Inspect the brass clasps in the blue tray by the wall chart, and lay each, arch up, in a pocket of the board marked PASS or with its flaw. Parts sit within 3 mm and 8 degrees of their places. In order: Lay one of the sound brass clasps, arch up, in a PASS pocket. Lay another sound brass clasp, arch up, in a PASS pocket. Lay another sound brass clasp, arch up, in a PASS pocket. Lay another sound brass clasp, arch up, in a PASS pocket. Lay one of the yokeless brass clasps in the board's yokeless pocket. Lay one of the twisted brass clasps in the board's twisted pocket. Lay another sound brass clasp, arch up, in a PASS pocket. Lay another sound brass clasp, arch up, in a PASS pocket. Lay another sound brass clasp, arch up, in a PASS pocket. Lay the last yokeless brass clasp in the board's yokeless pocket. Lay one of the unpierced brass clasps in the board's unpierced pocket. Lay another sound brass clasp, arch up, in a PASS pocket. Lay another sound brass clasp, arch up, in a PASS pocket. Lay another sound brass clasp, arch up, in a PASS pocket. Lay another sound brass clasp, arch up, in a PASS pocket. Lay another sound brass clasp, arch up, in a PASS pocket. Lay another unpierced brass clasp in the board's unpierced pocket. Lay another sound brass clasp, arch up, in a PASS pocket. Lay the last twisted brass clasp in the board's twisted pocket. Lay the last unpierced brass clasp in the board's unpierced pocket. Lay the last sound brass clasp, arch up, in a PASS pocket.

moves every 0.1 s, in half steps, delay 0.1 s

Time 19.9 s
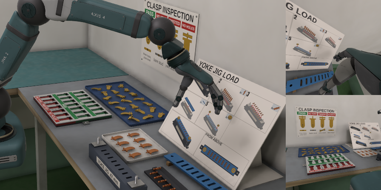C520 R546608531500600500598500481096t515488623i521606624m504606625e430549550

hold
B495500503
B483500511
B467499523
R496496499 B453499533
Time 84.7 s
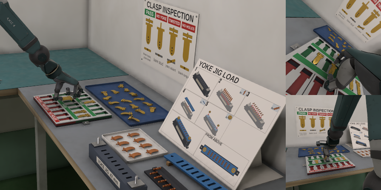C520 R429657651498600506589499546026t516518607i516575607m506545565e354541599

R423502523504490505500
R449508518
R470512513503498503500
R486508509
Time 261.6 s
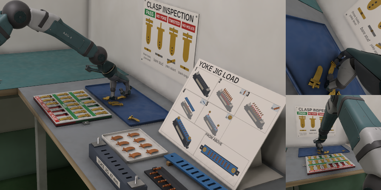C520 R487664677512598487573500568025t516519607i516574608m506543573e396568623

Rt500504499m500500497
Ri501496499m500500497
Rm500500497
Rm500500497
R500498500
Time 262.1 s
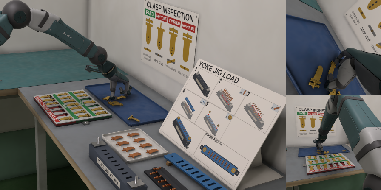C520 R487664677512598487573500568025t516519607i517574607m506543569e396568623

R500490500m500500497
R497482499
R486474486500502500500
R472470469m500501499
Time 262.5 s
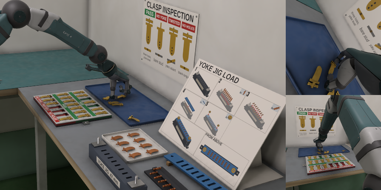C520 R487661677512598487573500568025t516519607i517574607m506544565e394566621

R455476450500504500500
R441486436501506502500
R434496426501508502500
R430498421501508502500
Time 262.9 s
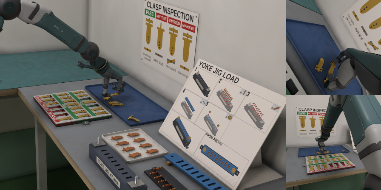C520 R477657666512599487575500566025t516519607i517574607m506544565e385556614

R427500420501508502500
R426500418501510502500
R429500419501510502500
R429500419499510503500
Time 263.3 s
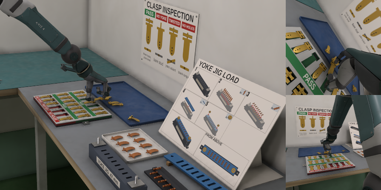C520 R462657649511599488580499561025t516519607i517574607m506544565e373547606

R429500419499510503500
R428498417499512503500
R432498420501514502500
R435500425501514502500
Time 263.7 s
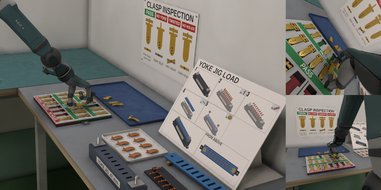C520 R446657633509599487584500554025t516519607i517574607m506544565e360542598

R446502436501512502500
R456504448499510503500
R473508465
R486512479498504501500
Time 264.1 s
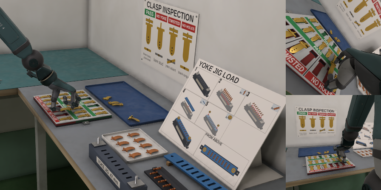C520 R435658621507599487588500547025t516519607i517574607m506544565e351540594

hold
R499504496
hold
hold
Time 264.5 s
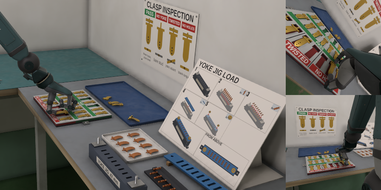C520 R434659620507599487589500546025t516519607i517574607m506544565e351540594

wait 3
R502504499
R501510497
R501510497
R500508500t500503499i500497499
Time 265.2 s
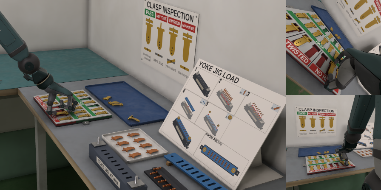C520 R435660619507599486589500546025t516519607i517574607m506544565e353540594

Rt500501500i500499500
Rt500499500i500501500
Rt499497501i500503500
hold
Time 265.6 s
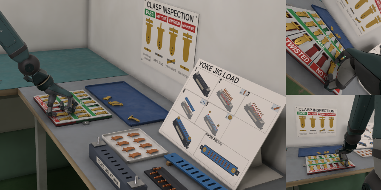C520 R435661619507599486589500546026t516518607i517575607m506544565e353540594

Rt500498500i500503500
Rt500499500
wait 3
R502490499501502502500i500501501
R504478501501504504500t500495506i499507509m500500502
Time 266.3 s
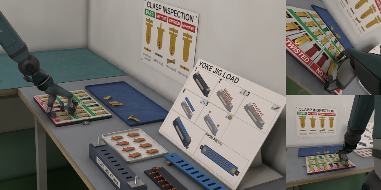C520 R435661619507599486589500546030t516516607i517578607m506544565e353540594

R517464511503504508500t500491513i499516518m500499505
R534456524503504509500t499483515i499515515m500499507
R560464543504504511500t500488510m500500506
R580480559504502511500t501493504i500502501m500500504
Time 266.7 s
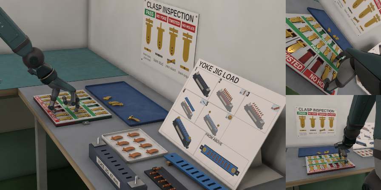C520 R439653623501599488590504543052t515502622i515595625m506543571e354541595

R592492569502502512500t501499501
R596496572502502512500t501498500m500500501
R595496570502504512500t499498500m500500501
R590498570503504509500
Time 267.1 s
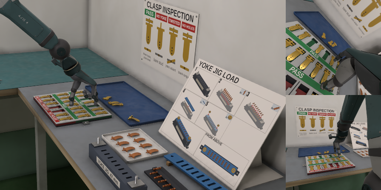C520 R458652636491599490590512542056t516498624i515596625m506543573e372547602

R578500559503506509500
R563502548501506510500
R541508532501506508500
R521514518502506506500
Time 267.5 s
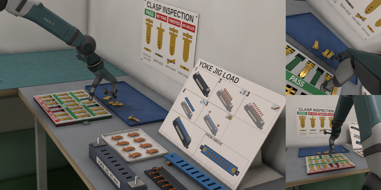C520 R473652648483598491590519539057t515497624i515596625m506543574e385555609

R506510506
hold
R500500500
hold
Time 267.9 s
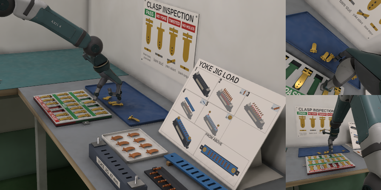C520 R474653649481598492591521537057t515497624i515596625m506543574e387556609

hold
R500510500
R500518500
R500518500
R503510501
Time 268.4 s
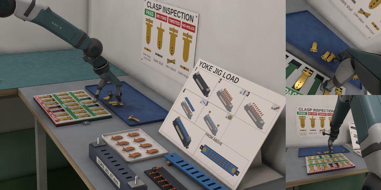C520 R474656649481598492591521537057t515497624i515596625m506543574e388557610

R512504509500498500500
R524500519
R526500527500498500500
R523500528500496500500
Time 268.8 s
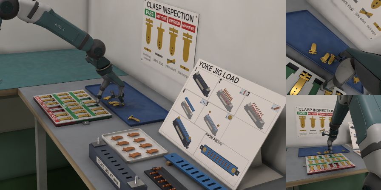C520 R478657653481598492590521538057t515497624i515596625m506543574e391559612

R515500524
R509500518
R503496509499496498500
R501492504498490494500t500506500i500494499
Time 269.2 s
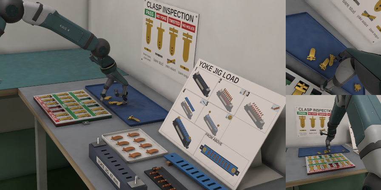C520 R480657656481598491589521540057t515497624i515596625m506543574e393562614

R501486504497482486500t500510496i500487489
R505486507495474480500t500512489i500486485
R512496511493472479500t501512483i501491485
R522508514493472479500t500507495i500500501
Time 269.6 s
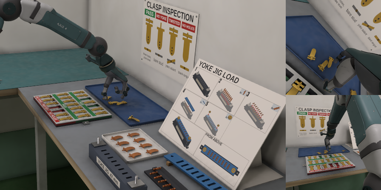C520 R482654657495599486584512553034t516512614i516579610m506543574e391560613

R524518515492472477500t499500497i500499497
R522520514492472477500t499500499i500499499
R517520513490472478500t500503497i501496497m500500498
R512516511490474478500t500500499i500501500m499500500
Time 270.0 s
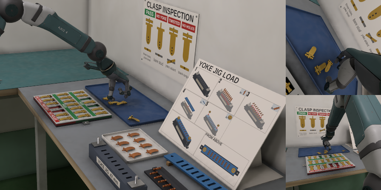C520 R488658660514597480573504569031t516514611i516578610m506543574e392562615

R506512506491478480500t500502500i500498500m500500499
R501510502495484485500t500498500i500501500m500500501
R501506502497492492500t500502500i500498500m500500499
Ri500498499m500500497
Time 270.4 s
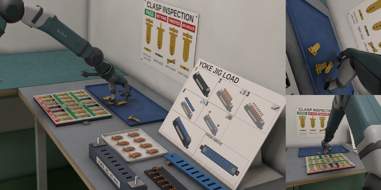C520 R489660661526594478564500577030t516515611i516577610m506543573e392562615

Rt500503500
Rt500502499m500500497
Rt500503497i500498498m500500497
Rt500498497i500503499m500500504
hold
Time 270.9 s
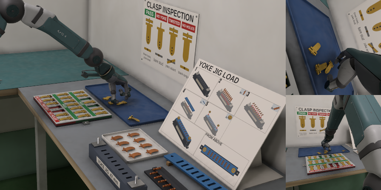C520 R489660661526594478564500577026t516518608i516575608m506543570e392562616

hold
hold
hold
R500502500506508504500
R501504502510516511500
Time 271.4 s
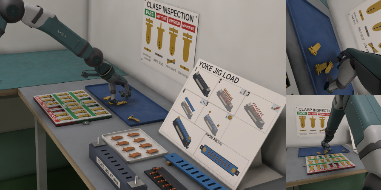C520 R489660661526594478565500576030t516515607i516578608m506543574e392562616

R503506501514522514500
R503506503513520512500
R501508502507512508500
R501510502
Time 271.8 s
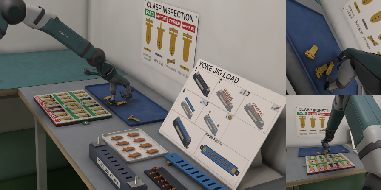C520 R489662661514598484575500566030t516515607i516578608m506543574e394564616

R500510500
R500508500
hold
R500502500
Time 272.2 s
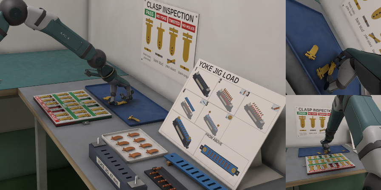C520 R489663661514598484575500566030t516515607i516578608m506543574e395564616

Rt501503499i501495500
Rt501504499
Ri500495500
Rt500505500i500495500
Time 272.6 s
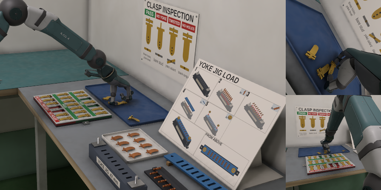C520 R489664661514598484575500566026t516518607i517574608m506543574e395564616

Rt500501500i500499500
Rt500503499i501497499m500500498
Rm500500497
Rt500504499i500496499m500500497
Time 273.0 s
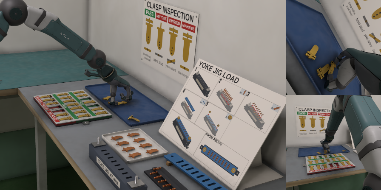C520 R489663661514598484575500566025t516519607i517574608m506544572e395564616

Rm500500497
Rm500500497
Rm500500497
R500500500
R500492500503502501500m500500497
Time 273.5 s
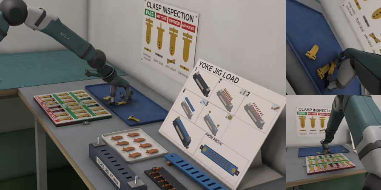C520 R489663661514598484575500566025t516519607i516574608m506544568e395564616

R497482499503504501500
R484474491505508502500
R467470480506512504500m500501498
R444476467508514506500
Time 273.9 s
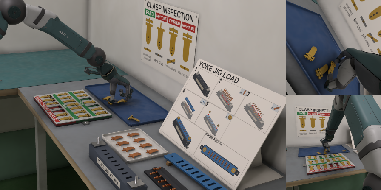C520 R487660660512598486578500563025t516519607i516574608m506544566e391560614

R428486458508514506500
R419496452506514506500
R419500452506514506500
R430502459506514506500
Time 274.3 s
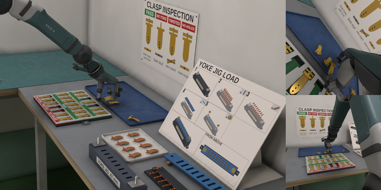C520 R472657652507599490584499555025t516519607i516574608m506545564e380551608

R444504467506514506500
R465508478506512506500
R483510487504508505500
R494508496
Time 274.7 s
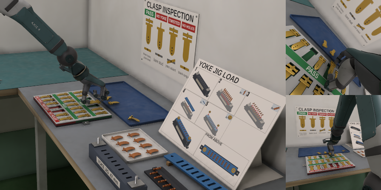C520 R461658646503600495588499547025t516519607i516574608m506545564e375548605

R497504499501502502500
hold
hold
hold
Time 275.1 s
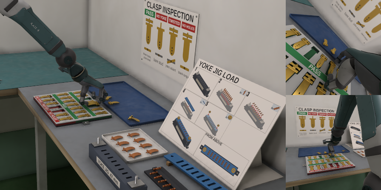C520 R461659646502600495589500546025t516519607i516574608m506545564e375548605

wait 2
R501506497
R503510497
R501510497
R500506500t500503499i501496499
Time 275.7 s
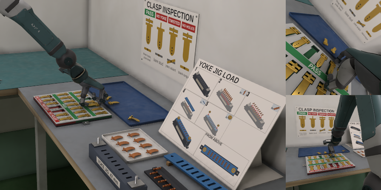C520 R461661645502600495589500546025t516519607i516574608m506545564e376549606

R500504500t500501500i500499500
Rt500499500i500501500
Rt499497501i499504500
Rt499496501
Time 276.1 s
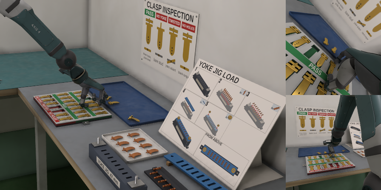C520 R461661645502600495589500546027t516518607i516574608m506545564e376549606

Rt500498500
Rt499499500
Rt499500500
Ri500502500
Rt501500500
Rt501500500i500502501
hold
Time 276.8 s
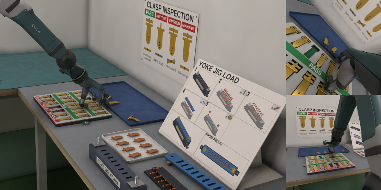C520 R461661645502600495589500546030t516516607i516578608m506545564e376549606

hold
R500490500i499501501
R503478497499502503500t500496505i499508508m500500502
R514464486498506507500t500491513i499516517m500499505
R530456470500512511500t497484516i500513515m500500506
R551464446498520511500t501487511m500500506
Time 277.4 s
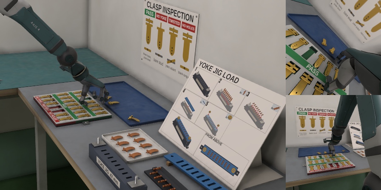C520 R463656644499600495590503543044t516509617i514592622m506544568e375548604

R567478425498524513500i500502501m500500505
R578490413498526513500t501498500i500501500
R578496413500526511500t499499500
R568500421500522511500m500500501
